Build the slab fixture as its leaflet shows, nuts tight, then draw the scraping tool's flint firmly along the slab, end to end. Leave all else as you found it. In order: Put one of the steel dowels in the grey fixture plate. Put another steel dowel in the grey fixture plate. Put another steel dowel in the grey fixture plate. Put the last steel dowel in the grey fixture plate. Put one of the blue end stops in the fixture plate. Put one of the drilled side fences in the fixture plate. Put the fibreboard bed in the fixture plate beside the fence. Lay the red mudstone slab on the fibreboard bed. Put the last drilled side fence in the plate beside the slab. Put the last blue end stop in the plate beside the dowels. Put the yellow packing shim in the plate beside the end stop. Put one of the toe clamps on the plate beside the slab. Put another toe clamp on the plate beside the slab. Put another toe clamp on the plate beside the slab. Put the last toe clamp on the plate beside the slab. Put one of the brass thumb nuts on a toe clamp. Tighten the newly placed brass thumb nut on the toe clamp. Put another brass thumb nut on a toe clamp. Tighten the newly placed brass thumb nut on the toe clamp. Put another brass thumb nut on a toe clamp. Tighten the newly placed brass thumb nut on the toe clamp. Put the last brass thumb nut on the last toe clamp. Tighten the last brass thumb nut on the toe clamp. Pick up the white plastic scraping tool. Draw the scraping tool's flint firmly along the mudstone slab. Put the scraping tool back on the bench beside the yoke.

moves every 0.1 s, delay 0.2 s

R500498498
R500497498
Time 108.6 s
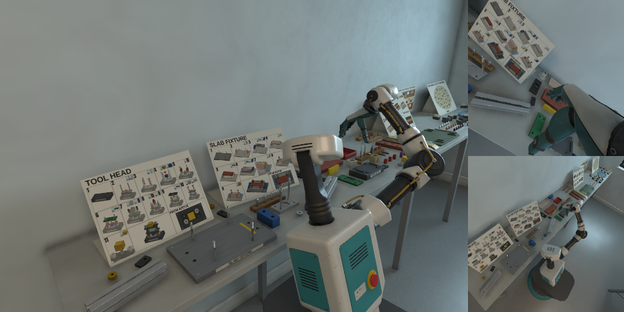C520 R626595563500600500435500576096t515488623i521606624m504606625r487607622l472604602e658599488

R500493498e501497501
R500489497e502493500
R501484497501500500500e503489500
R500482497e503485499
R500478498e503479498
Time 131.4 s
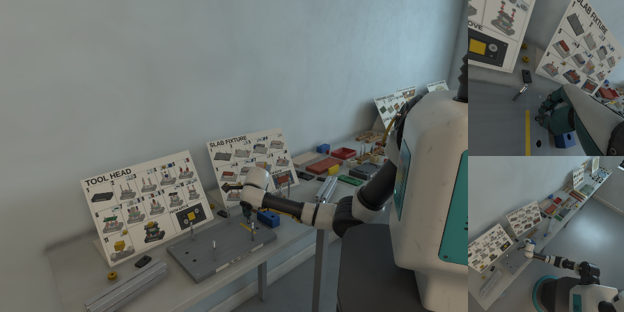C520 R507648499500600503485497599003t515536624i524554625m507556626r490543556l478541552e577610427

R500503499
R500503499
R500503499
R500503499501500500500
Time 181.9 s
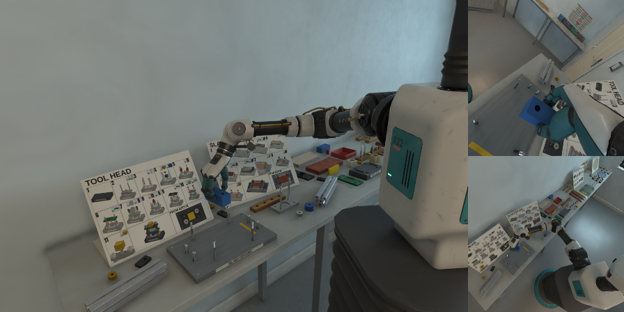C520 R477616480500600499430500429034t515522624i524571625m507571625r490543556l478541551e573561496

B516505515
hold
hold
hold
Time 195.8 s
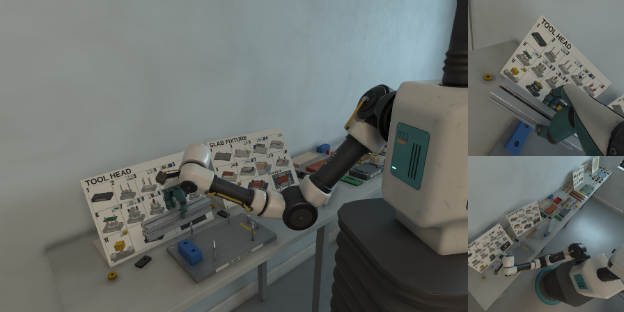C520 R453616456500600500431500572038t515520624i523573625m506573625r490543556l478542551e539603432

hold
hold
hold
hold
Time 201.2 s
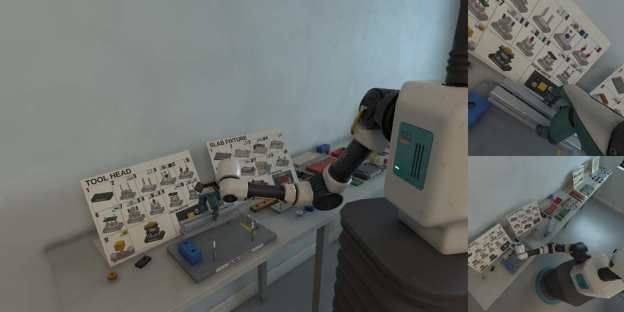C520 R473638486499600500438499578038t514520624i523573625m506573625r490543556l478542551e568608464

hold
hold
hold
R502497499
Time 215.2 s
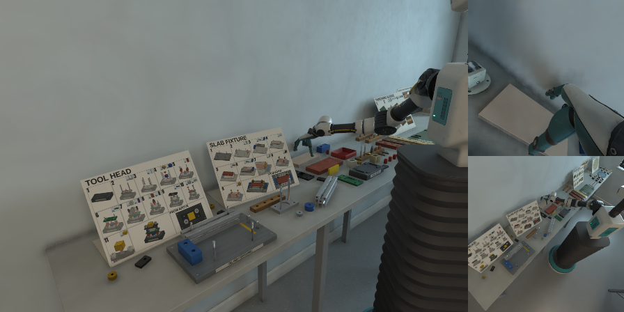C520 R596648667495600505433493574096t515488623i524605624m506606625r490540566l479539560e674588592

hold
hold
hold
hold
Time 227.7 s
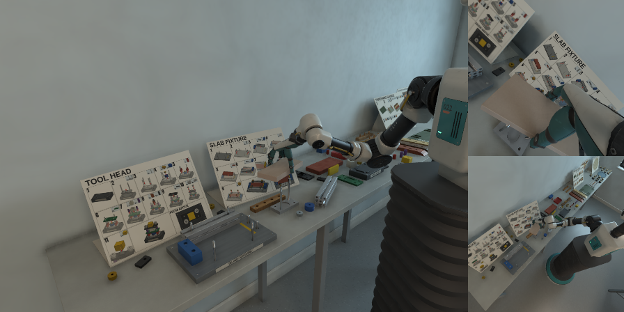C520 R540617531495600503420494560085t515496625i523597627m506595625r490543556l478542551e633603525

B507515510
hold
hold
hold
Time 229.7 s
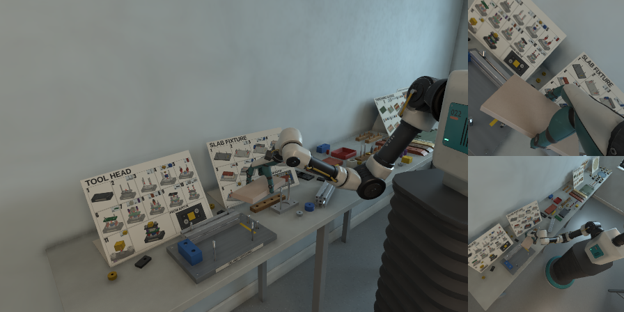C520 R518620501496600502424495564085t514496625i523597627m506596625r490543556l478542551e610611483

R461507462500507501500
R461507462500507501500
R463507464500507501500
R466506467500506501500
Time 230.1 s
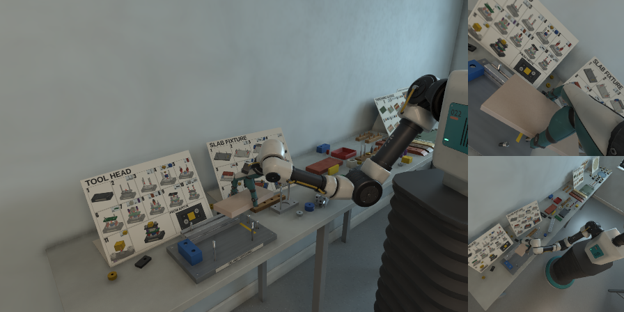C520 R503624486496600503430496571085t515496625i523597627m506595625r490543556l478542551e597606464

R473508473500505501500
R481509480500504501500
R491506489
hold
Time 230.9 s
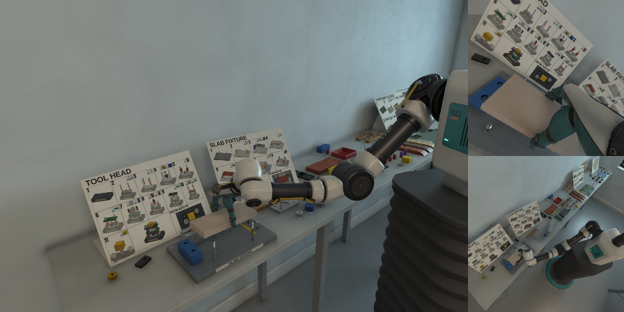C520 R487631470496600503438495578085t515496625i523597627m506595625r490543556l478542551e585594452

hold
R501496500
hold
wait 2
R502507497504500500500
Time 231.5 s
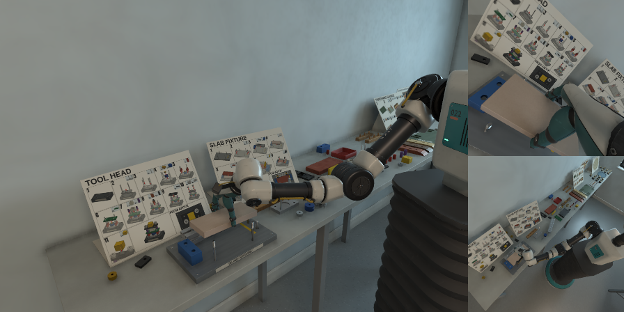C520 R487630470496600503438495578085t515496625i523597627m506595625r490543556l478542551e585594453

R503518496508500501500t502542499
R504530495
R503533497
R502532499
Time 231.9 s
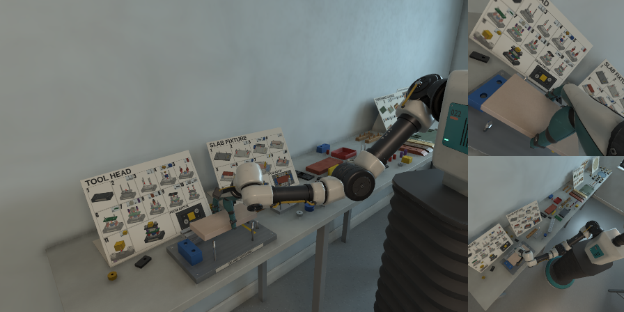C520 R487634470495600508438491578085t515496625i523597627m506595625r490543556l478542551e585594452

R501525500
R500515499
R500509498
R500504498
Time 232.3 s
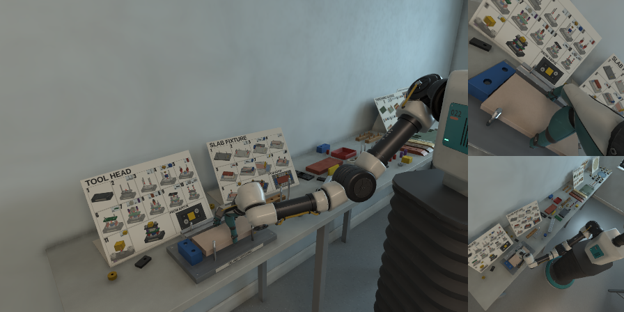C520 R488647469495599510438489578085t516496625i523597627m506595626r490543556l478542551e586595452

R500504498
R500502499
R500502499
R501500499
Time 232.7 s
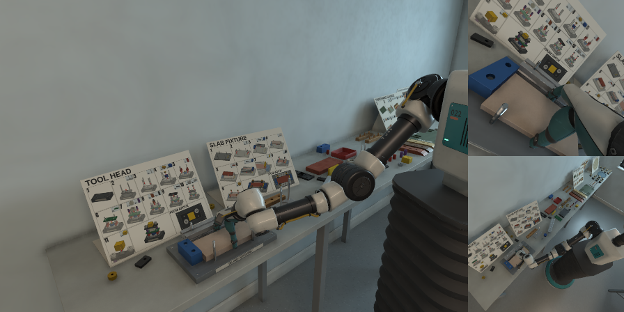C520 R487651469495599510438489578085t516496625i523597627m506595626r490543556l478542551e585594452

hold
hold
Rt500521502i500490502m500487500
R501499499501500500500t499500500i500499500m500499500
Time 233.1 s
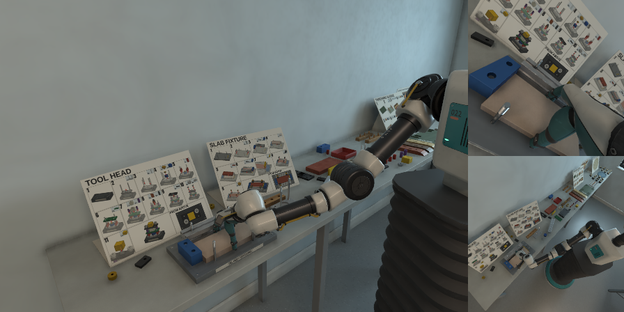C520 R487652469495599510438489578085t516496625i523597627m506595626r490543556l478542551e584593452

Rt500499500i500501500m500501500
hold
R502497499503500502500
R503493498508500506500
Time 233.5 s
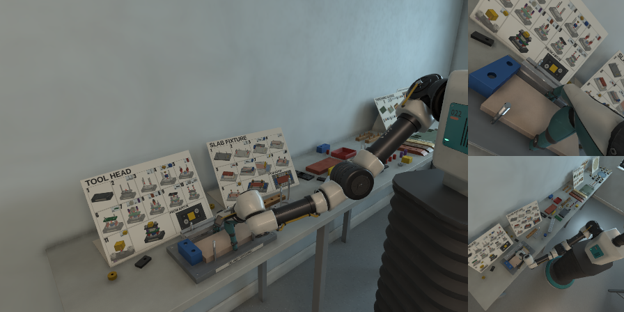C520 R487652469495599510438489578090t515493624i523598627m506597626r490543556l478542551e584593452

R504490496512500509500
R504490495514500510500i500498500
R504491495514500510500i500497500
R504492495513500509500
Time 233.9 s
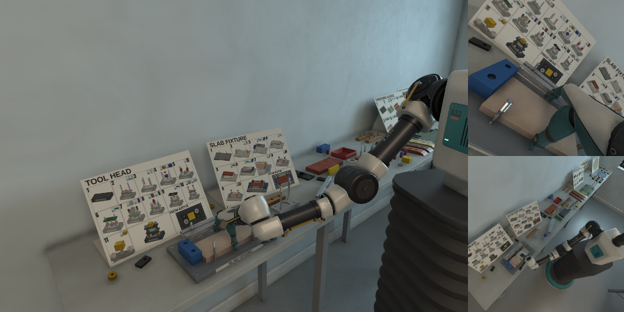C520 R487649468485596523440472575088t516494625i523597627m506597626r490543556l478542551e588596450

R502493497511499508500
R499496501
R497498506
R495498508
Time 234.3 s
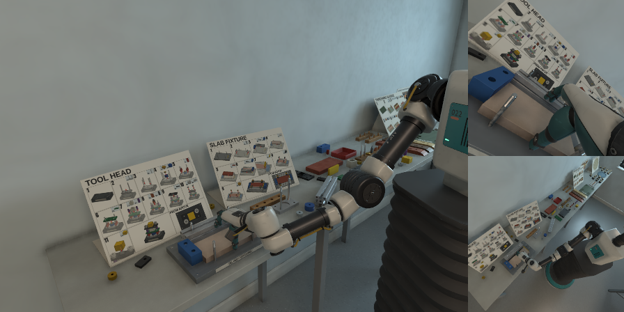C520 R488647468474590536443456570087t516494625i523595627m506596626r490543556l478542551e591598449

R495498508t500502500
R496498507
R497498505
R498498504t500502501
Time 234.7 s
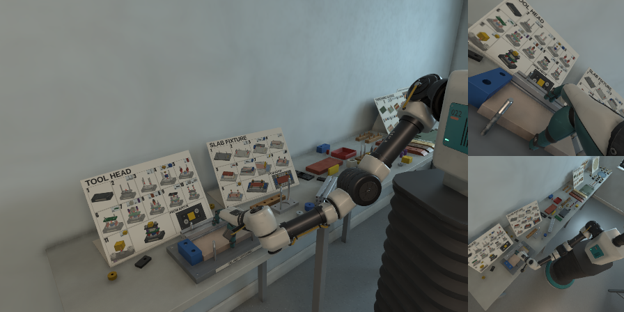C520 R485647471474590536443456570087t516494625i523595627m506596626r490543556l478542551e589597451

R498498503
hold
Rt500505501
Rt500506501
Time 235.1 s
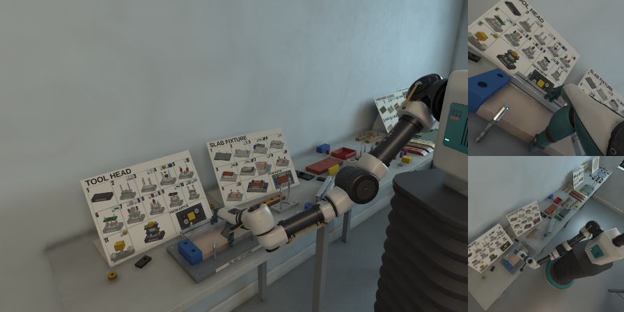C520 R484647472474590536443456570090t515491624i523595627m506596626r490543556l478542551e588596452

Rt500507501
Rt500507502
R501498500t500507502
R502496500500501500500t501508502
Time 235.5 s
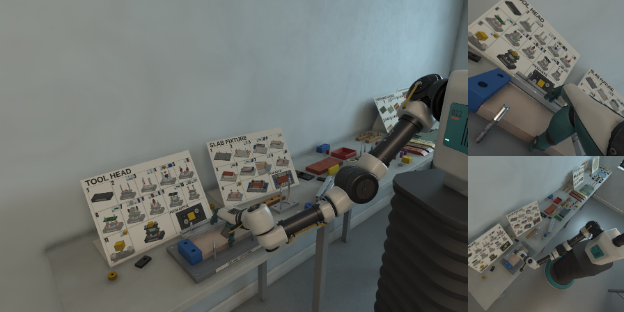C520 R484647472475590535443457570089t515492624i523595627m506596626r490543556l478542551e587596452

R504488497497501498500t501509502
R505478494493500495500
R505468493491499493500t500507501
R504466495491500493500t500501500i500501500m500504500r500499501l500499501
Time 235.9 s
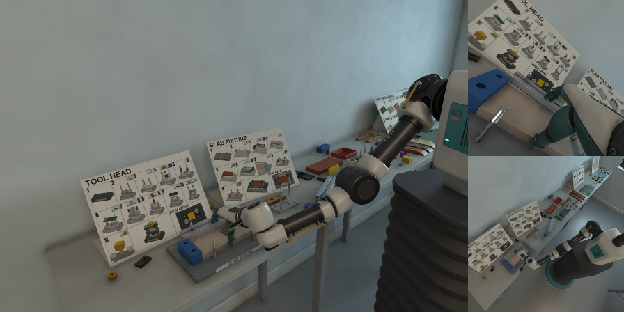C520 R485644471478592532442461572083t516497626i523595627m506596626r490543556l478542551e589597451

R502467497492500494500t499495499i500504500m500505500r500499502l500500503
R501472498493500495500t499493499i500504499r500498506l500499504
R501482498495500496500t499494499i501504499r500499504l501498506
R501492499r500498506l501498503
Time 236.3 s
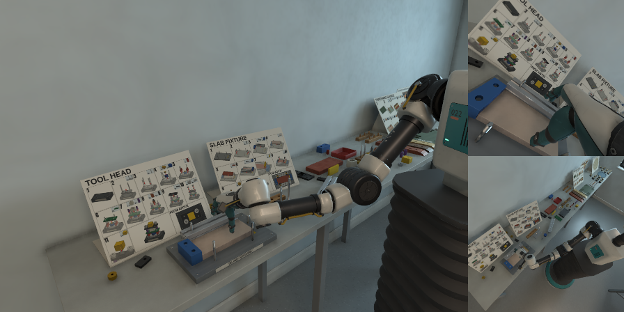C520 R486633470485596522439474575087t516497625i523598627m506600626r490542557l478542553e589596450

Rr500499505l500499502
Rr500499503l500500502
Rr500500502
R507495506500499500500t500495499i500505499m500505500
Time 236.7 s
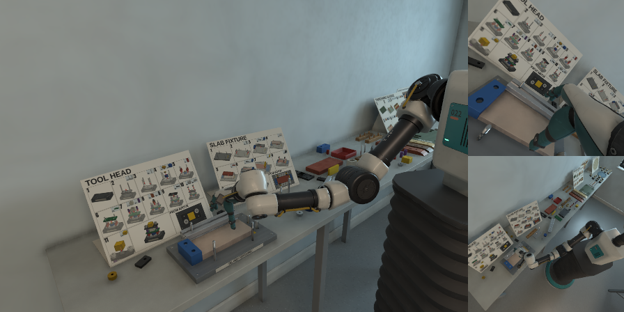C520 R486630470488598519439478576093t515493625i524601626m506601626r490540565l478540557e587595450

R518491517500496500500r500500501
R530487528499493500500l501499501
R536484533499491499500
R538483536499491499500
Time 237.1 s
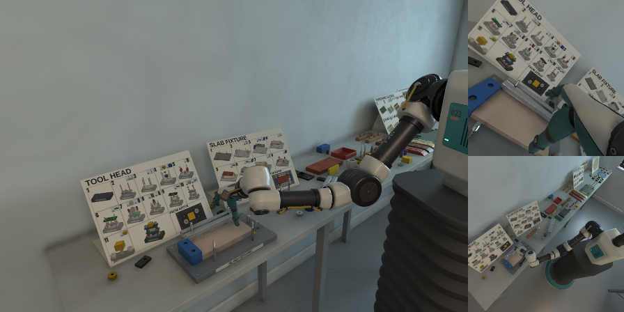C520 R490629474488598518436478574096t515489623i524605625m506606626r490540566l478540559e590598451

R538483536499491499500
R537483536498491499500
R537482536498491499500
R536483535499492498500
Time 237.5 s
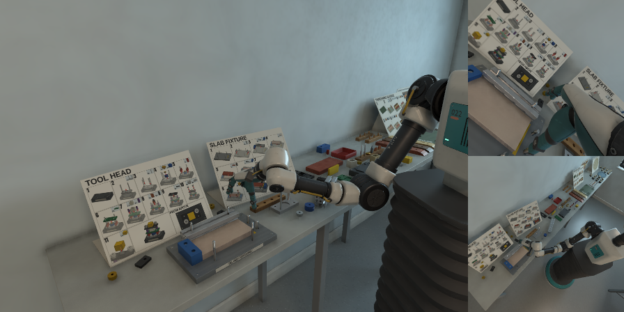C520 R504623489486598514427480566096t515488623i524605624m506606626r490540566l479539560e602608462

R535484534499492498500
R527487525499494499500
R515492512
R504497501500499499500
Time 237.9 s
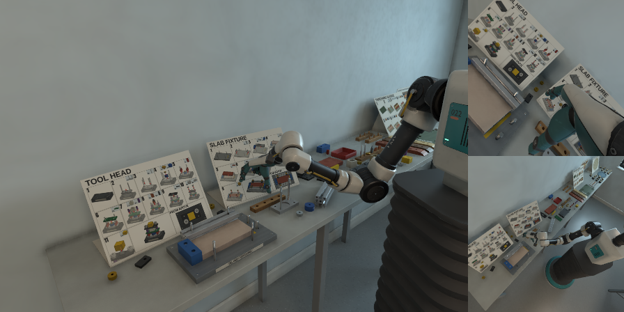C520 R517617504487599511420483557096t515488623i524605624m506606626r490540566l479539560e612612482

hold
hold
hold
hold
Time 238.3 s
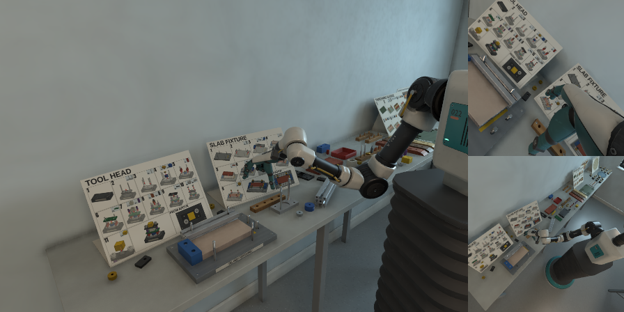C520 R519616505487599511418484555096t515488623i524605624m506606626r490540566l479539560e615612489

hold
R501499500
hold
hold
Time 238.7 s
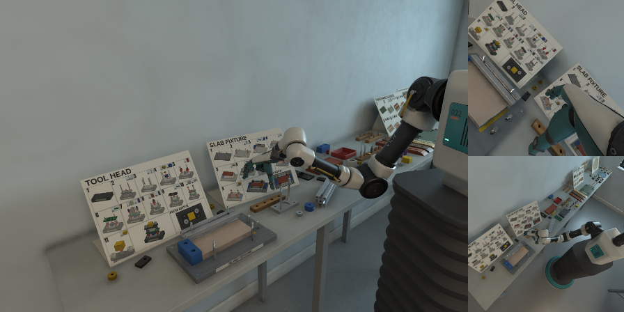C520 R519616506488599511419484556096t515488623i524605624m506606626r490540566l479539560e615612489

hold
B500499498
B498495489
B495489475
B492482460
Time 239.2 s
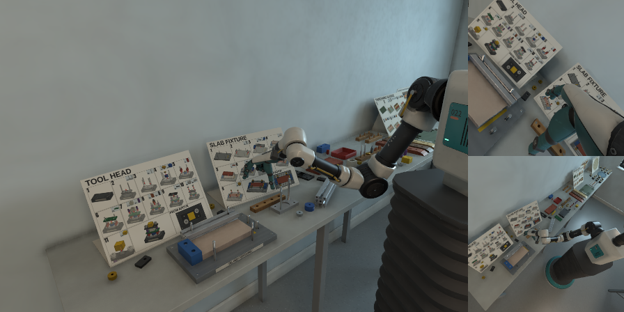C520 R519616506488599511419484556096t515488623i524605624m506606626r490540566l479539560e615612489

B489476447
B486470436
B485467429
B484466424
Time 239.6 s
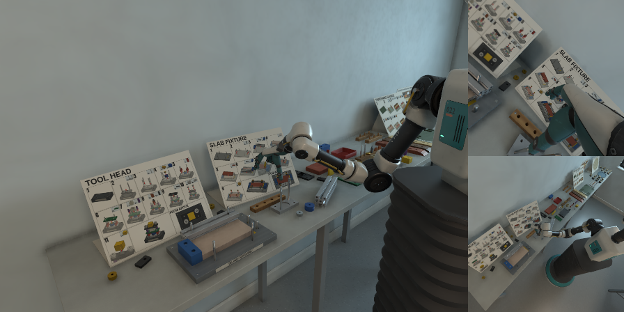C520 R533616531489599512426484566096t515488623i524605624m506606626r490540566l479539560e624612500

B483466423
B483467425
B485469432
B487473440
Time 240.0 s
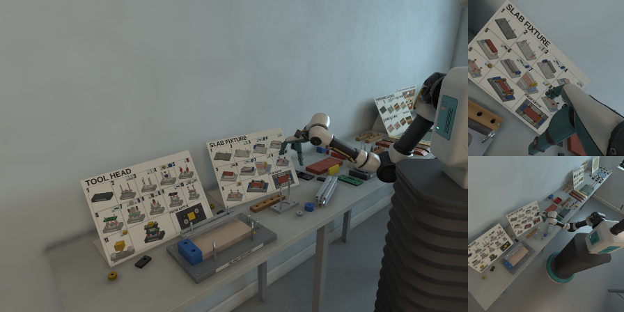C520 R564616569492599514442484580096t515488623i524605624m506606626r490540566l479539560e646612518

B490478453
B493484466
B497491481
hold
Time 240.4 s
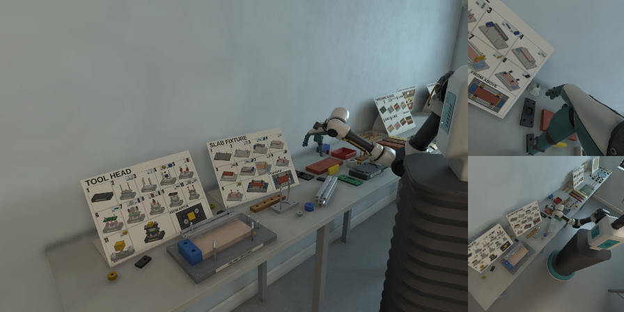C520 R594616593494599515456484589096t515488623i524605624m506606626r490540566l479539560e668612530

hold
hold
hold
hold
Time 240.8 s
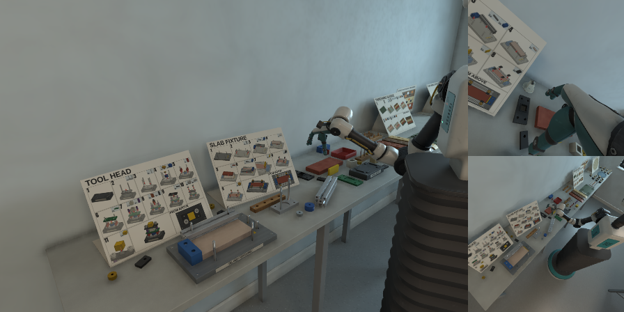C520 R595616593495599516457484589096t515488623i524605624m506606626r490540566l479539560e670612531

hold
hold
hold
hold
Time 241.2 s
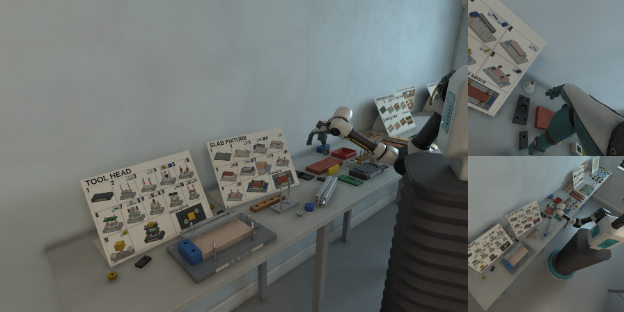C520 R596616594495599515458484589096t515488623i524605624m506606626r490540566l479539560e670612531

hold
hold
hold
hold
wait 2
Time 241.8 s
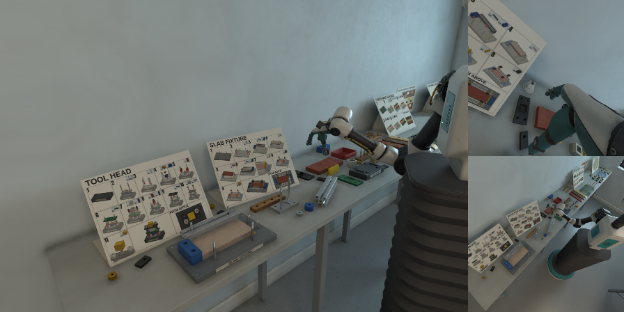C520 R595616594495599515457484589096t515488623i524605624m506606626r490540566l479539560e670612531

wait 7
R508507513500498500500
R517516528499496500500
R525523540498494499500
R526525542498494500500
R526525543498494500500
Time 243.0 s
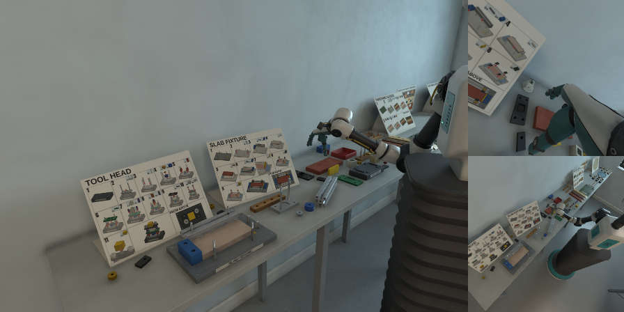C520 R599621601494599514454485588096t515488623i524605624m506606626r490540566l479539560e681608542

R525525542499494500500
R524525542499493500500
R524526542499493500500
R524525542499494500500
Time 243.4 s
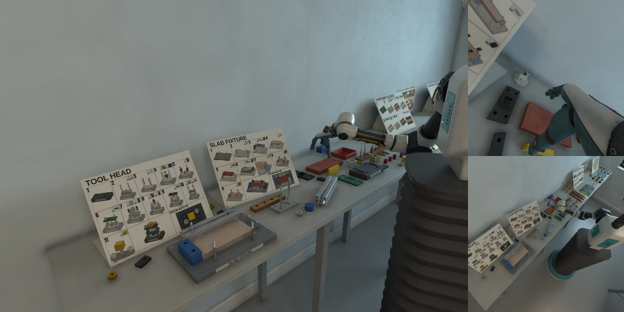C520 R607630617494599511448487584096t515488623i524605624m506606626r490540566l479539560e692601552

R523523538499495500500
R518523530499496500500
R512521520500497500500
R505513509500498500500
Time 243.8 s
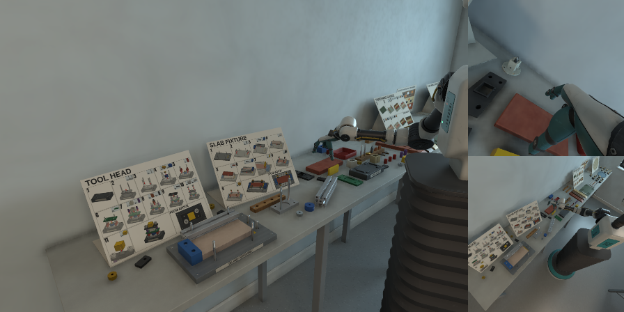C520 R616641634494599509441490580096t515488623i524605624m506606626r490540566l479539560e696594559

R501504502
hold
hold
hold
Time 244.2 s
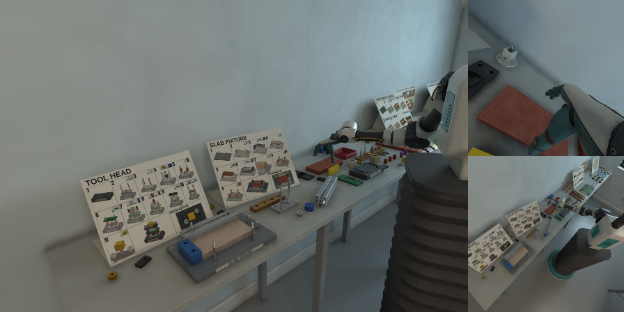C520 R619647640494600508438490578096t515488623i524605624m506606626r490540566l479539560e693594559

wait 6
R500498498
hold
hold
hold
R500510499
R501521498
R501526498
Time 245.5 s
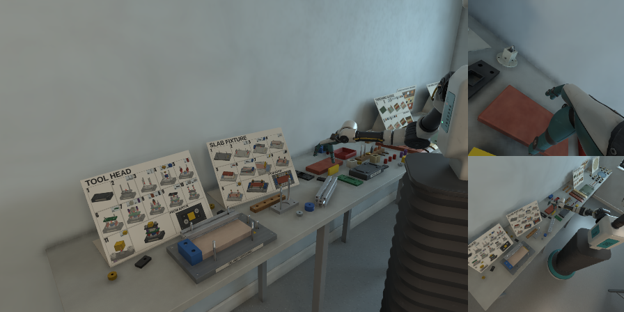C520 R619647640494600508438490578096t515488623i524605624m506606626r490540566l479539560e693594559

R501519498
R500510498
R500503498
hold
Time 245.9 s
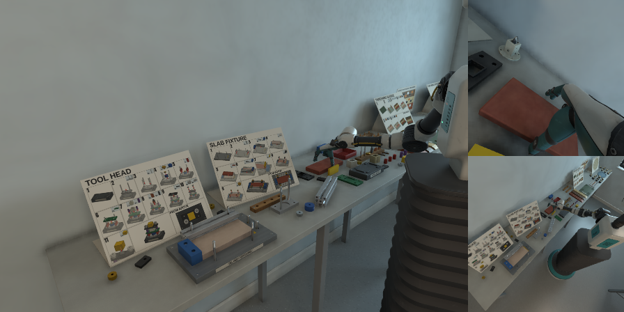C520 R619656639494600508438490578096t515488623i524605624m506606626r490540566l479539560e690597557

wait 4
Rt500507502i500496501m500497500
Rt500510502i500492501m500495500
Rt500504501
Ri500495500m500496500
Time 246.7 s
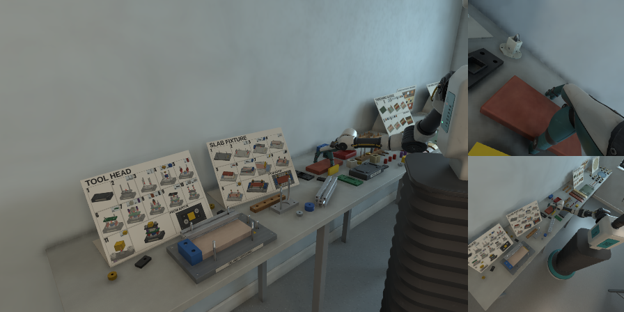C520 R619657639494600508438490578096t515489623i524603625m506605626r490540566l479539560e689597556

Ri499500500m500496500
Ri500501500m500496500
Rm500496500
Rm500496500
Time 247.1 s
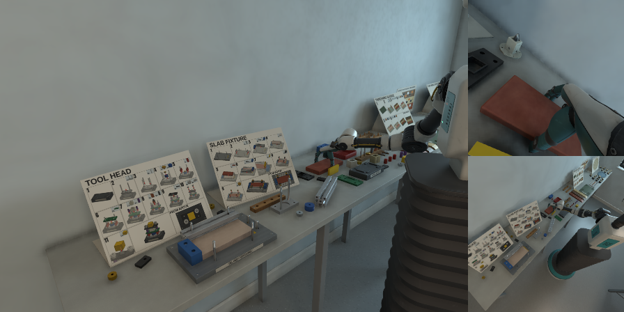C520 R619657639494600508438490578093t515490623i524599625m506597626r490540566l479539560e689597556

Rm500496500
Rt500507502i500498501m500499500
Rt500526504i499489502m500490500r500500498l500500498
Rt501543501i499480501m500482498r500500497
Rt502552498i499477500m500477497l501500497
Rt502549498m500476497r500500497
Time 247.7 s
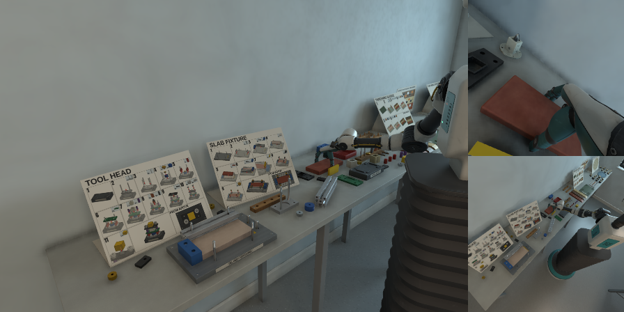C520 R619657639494600508438490578089t515492624i524596626m506596626r490540565l479539559e689598556

Ri498477501r500500497l501501497
hold
R498491499r500500497l500500498
R497473498l500500498
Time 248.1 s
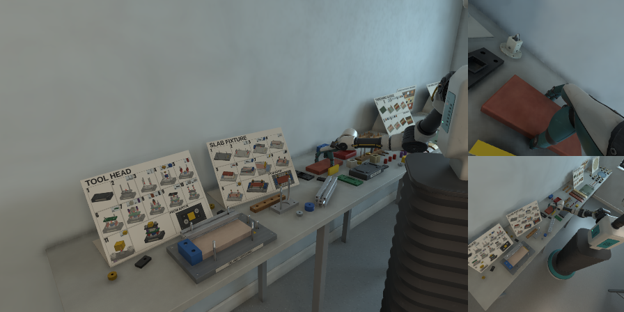C520 R620657639494600508438490578086t515495625i524596626m506596625r490540561l479540555e689598556

R493455492501502500500r500501497l500500498
R486442480501504500500
R480441467500506500500t501547498i499476501l500501498
R476446461500507501500r499501498
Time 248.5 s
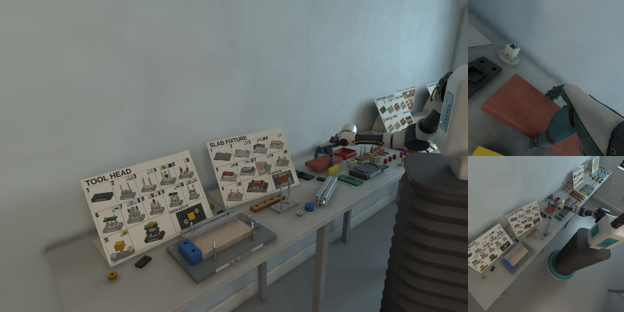C520 R618648638494600508439490579086t516495625i523596626m506596626r491540558l479540553e693596558

R474451460500508500500
R474456460499508500500
R474455461499508500500r500502499l500501500
R475457462499508500500
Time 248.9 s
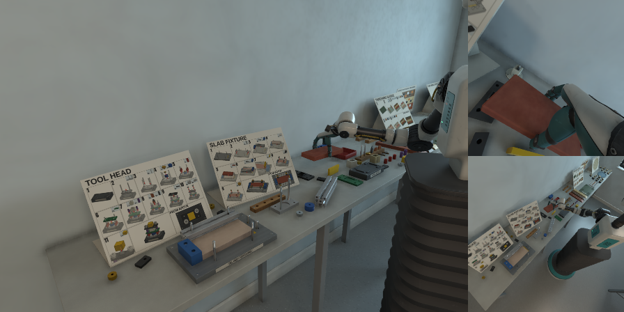C520 R610630622495600508448491585086t515495625i524596626m506596626r490541556l478541551e695596557

R479463467500507500500
R488476480
hold
hold
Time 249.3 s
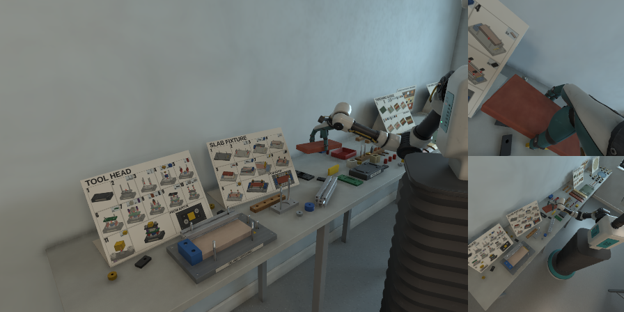C520 R602617609496600508457491590086t516495625i524596626m506596626r490543556l478542551e682603550

R501494500
hold
B501504506
B503513518
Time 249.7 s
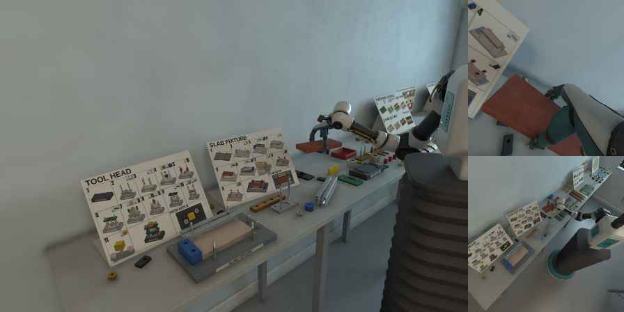C520 R602616609496600508457491590086t515495625i524596626m506596626r490543556l478542551e680603549

B505525533
B508536546
B509545558
R496494495500500500500 B510552568
